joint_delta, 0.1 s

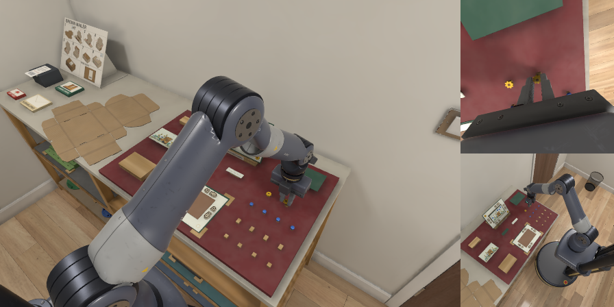R joints 12 60 69 0 50 -12, 592 -117 50, 1 0 -100, -1 -100 0, 17. Torso joints 545. Base. Camera 61 -285 764, 58 43 -69, 59 -81 -1

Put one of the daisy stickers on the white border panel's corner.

R465471542499488536496 B500500500
